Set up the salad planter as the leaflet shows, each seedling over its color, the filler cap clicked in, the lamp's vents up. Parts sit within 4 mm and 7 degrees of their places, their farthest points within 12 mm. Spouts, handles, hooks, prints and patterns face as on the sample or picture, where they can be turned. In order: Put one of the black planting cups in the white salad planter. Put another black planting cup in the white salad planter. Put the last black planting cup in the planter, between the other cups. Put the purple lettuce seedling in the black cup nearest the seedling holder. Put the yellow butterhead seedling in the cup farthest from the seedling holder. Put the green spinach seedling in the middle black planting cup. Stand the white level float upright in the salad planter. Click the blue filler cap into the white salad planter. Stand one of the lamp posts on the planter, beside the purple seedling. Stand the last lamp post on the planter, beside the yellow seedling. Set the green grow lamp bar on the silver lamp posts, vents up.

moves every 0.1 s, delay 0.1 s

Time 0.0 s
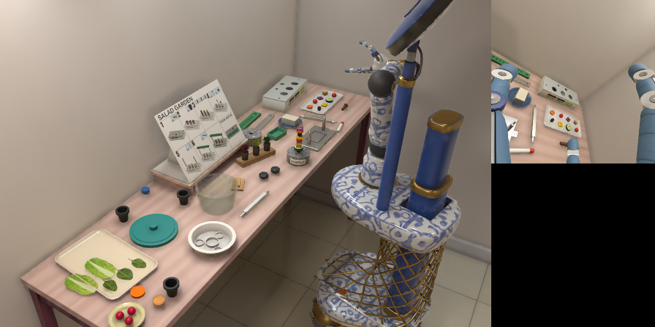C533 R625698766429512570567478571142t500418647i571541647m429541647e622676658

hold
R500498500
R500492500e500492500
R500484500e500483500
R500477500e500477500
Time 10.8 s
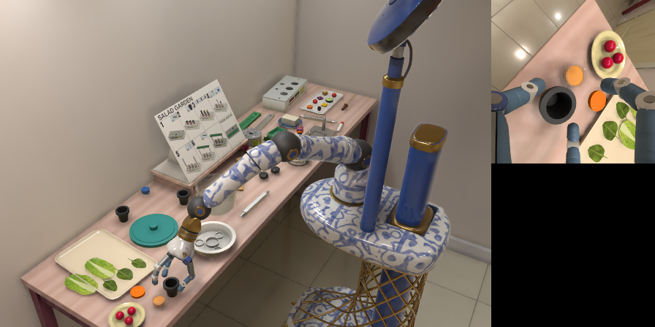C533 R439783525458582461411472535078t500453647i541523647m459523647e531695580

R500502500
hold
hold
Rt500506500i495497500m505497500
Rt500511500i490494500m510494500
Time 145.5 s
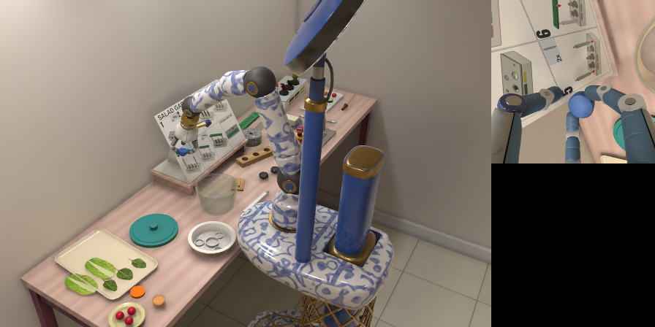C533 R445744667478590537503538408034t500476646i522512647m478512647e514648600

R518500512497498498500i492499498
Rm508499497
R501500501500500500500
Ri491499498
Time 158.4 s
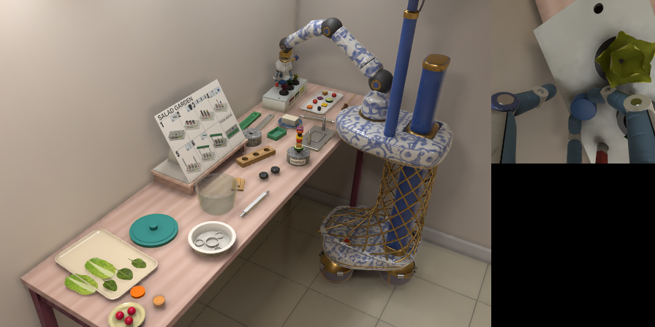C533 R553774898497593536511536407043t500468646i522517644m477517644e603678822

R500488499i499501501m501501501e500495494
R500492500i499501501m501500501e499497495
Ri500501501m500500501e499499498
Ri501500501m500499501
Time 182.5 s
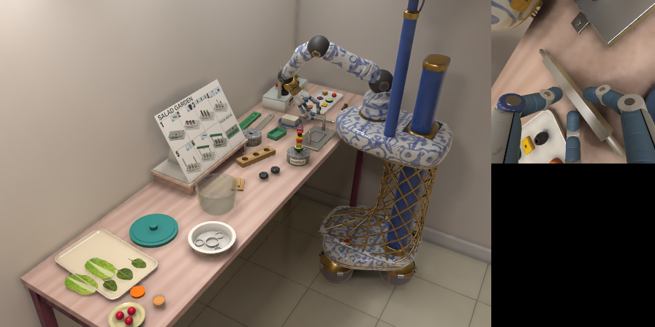C533 R590794822561578485425563518030t500476645i520511645m480511645e581687782

Rt500505498i493496497m507496497
Rt500500501i499501500m501501500
Rt500498501i503503502m497503502
R500500500
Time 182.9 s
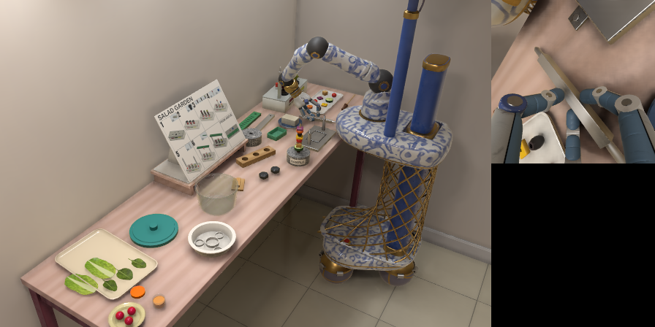C533 R590795821561578485424563518025t500477646i517510645m483510645e581688782

Rt500501501i501501502m499501502
Rt500508500i498499501m502499501
Rt500510500m502499501
Rt500505500i497499501m503499501
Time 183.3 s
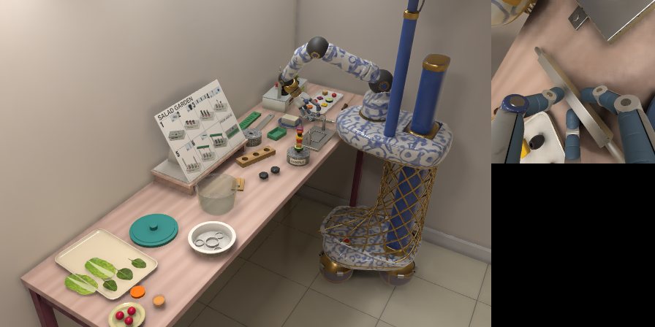C533 R590795821561578485424563518021t500482647i517509646m483509646e581688782

Rt500504500i497499501m503499501
Ri496499501m504499501
Rt500503498i497499498m503499498
Rt500507496i491496495m509496495
Rt500509495i488494492m512494492
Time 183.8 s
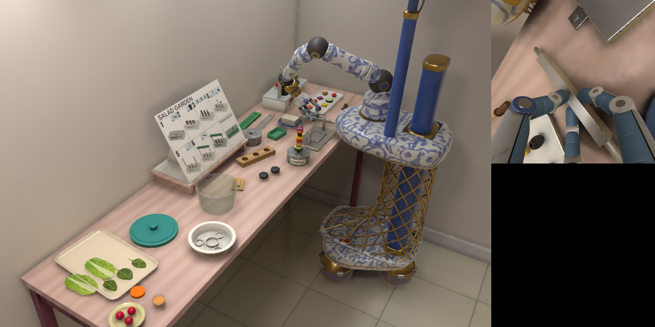C533 R590795821561578485424563518015t500486646i515507647m485507646e581688782

Rt500508496i487494493m513494493
Rt500508496i486493492m514494492
Ri485493492
Rm515493492
R500498500
R500489500m515494492
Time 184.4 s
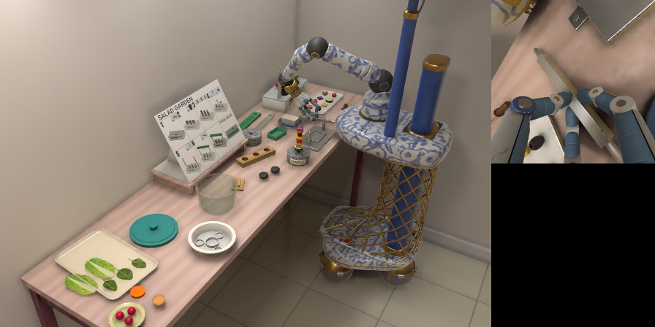C533 R590795821561578485424563518011t500489644i514506645m487506645e581688782

R500478500
R500465500t500506498i485495492
R500456501t500504498i484495491e516474492
R500452501
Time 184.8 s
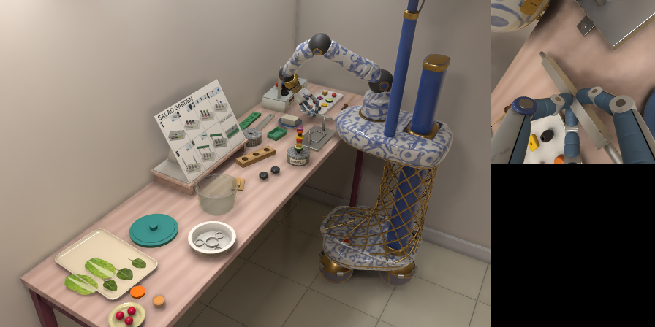C533 R590784821561578485424562518009t500491644i514506645m487506645e586679780

R500453500t500504498i484496491
R500461500t500503499i484496492m515496492
R500471500m516496492
R500484500
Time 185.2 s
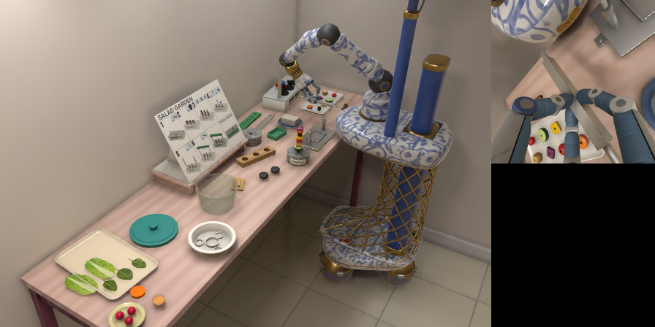C533 R590766821560578485424562518009t500491644i513506645m487506645e593670778

hold
Ri485497493m515497493
Rt500502499i485498493m514497493
R500499502i486498493m514498493
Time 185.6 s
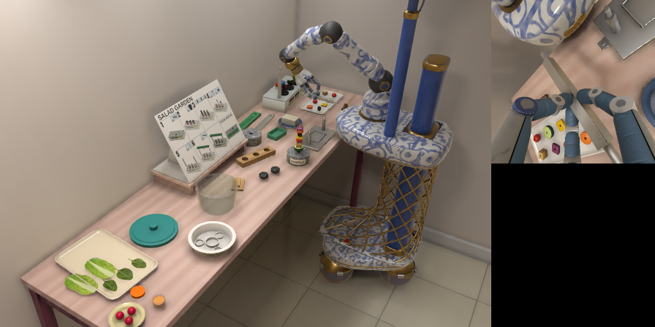C533 R590764821561578485424563518009t500491644i514506646m487506645e594670778

R500493509502500504500t500501500m513498493
R499484519504500510500m514498493
R499473532506500517500i485497492m514497493
R498466542508500521500t500500499e535470507
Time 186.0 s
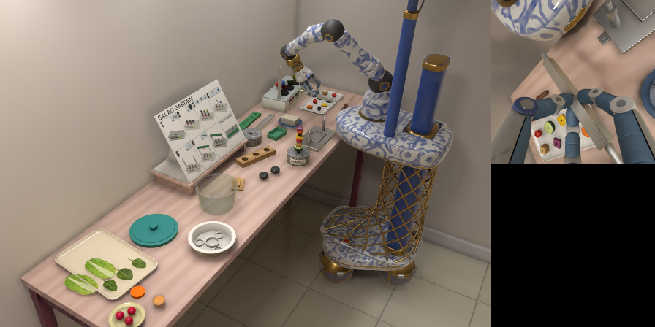C533 R589760827553584488419555520010t500491644i514507646m487507645e600663780

R497464547509500524500t500499500i486498493m513498494e538471508
R497466549510500524500
R499471551511500524500t500501500i482497491m516496491
R501477553512501525500t500502500i481496490m517496491
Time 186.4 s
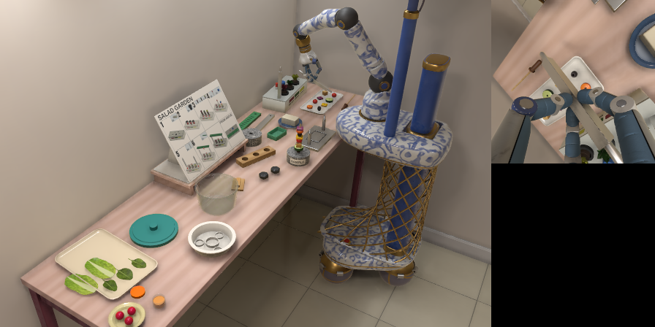C533 R587746847523597500406522525010t500491644i514507645m487507645e616653785

R502484556512501525500
R503490558512501524500m518496491
R503496560512501524500i483497491m516497492
R504500560512502525500t501500500i483498492m515497493
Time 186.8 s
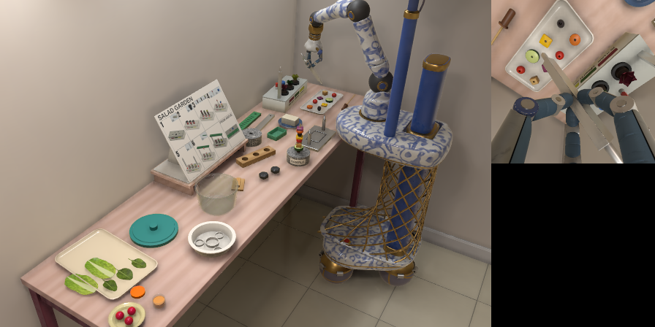C533 R587740871488598516405484527009t500491644i514507645m487507645e625649792

R504502561509505524500t500499500i484498492m515498493
R501504560504507523500m514498493e498513540
R492509556504508523500t500498501i485498493e495517541
R485514550506508521500t500499501i483498492m516497492
